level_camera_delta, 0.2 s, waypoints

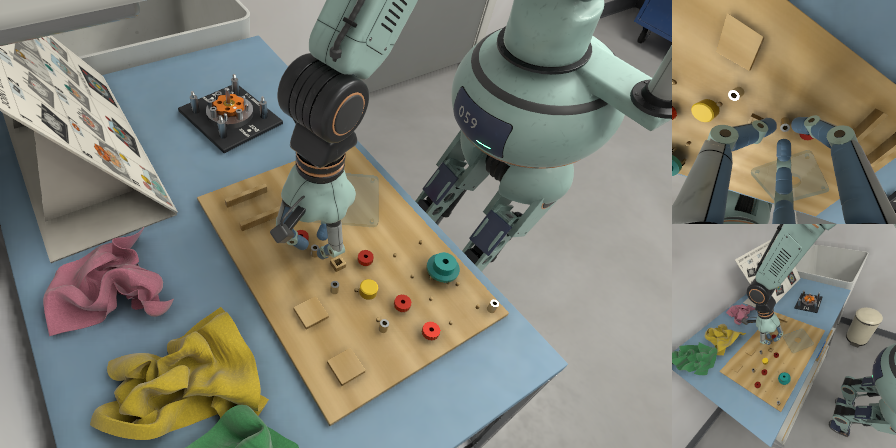R 4 565 432, 0 100 0, -53 0 85, 21, tips 0 -18 146, 17 9 147, -16 9 146. Base. Camera 606, 4 77 64, 100 -6 0

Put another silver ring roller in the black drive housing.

R499510500500500500499t500500500i500500500m501500500
